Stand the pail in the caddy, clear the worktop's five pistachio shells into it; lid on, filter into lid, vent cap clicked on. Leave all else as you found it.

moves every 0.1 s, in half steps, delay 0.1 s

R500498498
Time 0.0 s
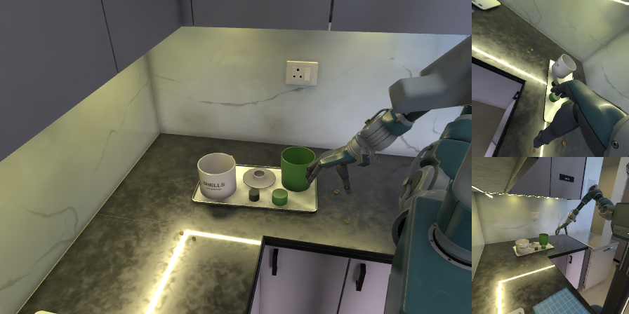C534 R562671453500600499411500545096t515488623i521606624m504606625r487607622l472604602e625558412

B501499496
B505495486
R500500498 B510490472
B516485457
B520482445
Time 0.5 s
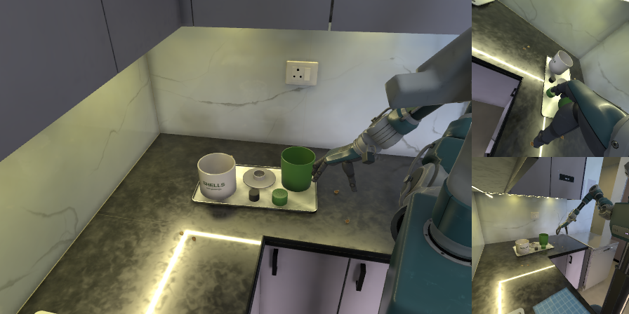C534 R569671456500600499413500549096t515488623i521606624m504606625r487607622l472604602e628558412

B523478436
B524475430
R498498496 B525474425
B526474423
B526474425
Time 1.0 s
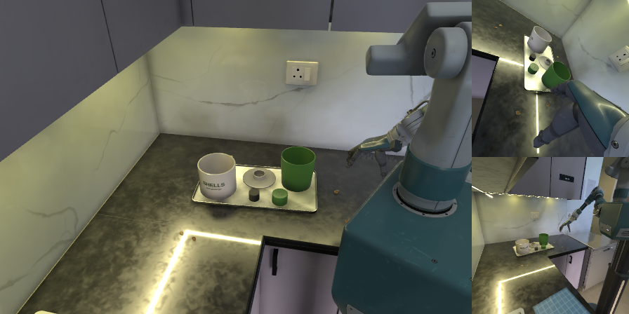C534 R596671469499600499426500567096t515488623i521606624m504606625r487607622l472604602e645558413

B524475430
B521478437
B518482447
B514487459
B510491472
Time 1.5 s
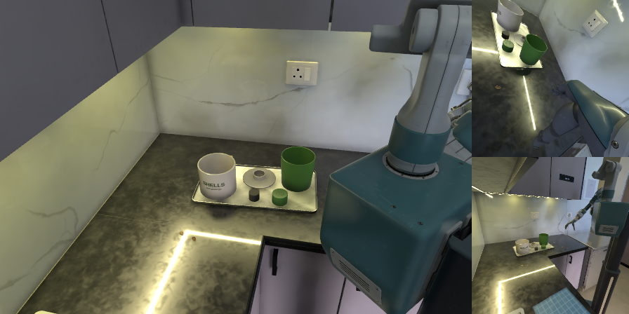C534 R631671476499600499446500584096t515488623i521606624m504606625r487607622l472604602e663558409

B505496486
hold
hold
hold
hold
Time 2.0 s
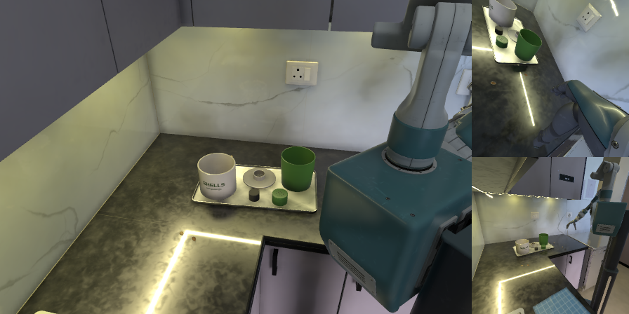C534 R636671475499600499449500586096t515488623i521606624m504606625r487607622l472604602e666558407

hold
hold
hold
hold
R498500498
R498508498e502512502
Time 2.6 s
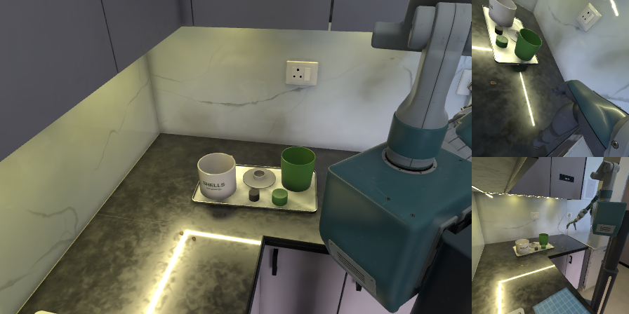C534 R636671475499600499449500586096t515488623i521606624m504606625r487607622l472604602e666558407

R498520498e500524502
R498532498e500536502
R500542498e502546504
R500552498e508556506
R498546500e506550504
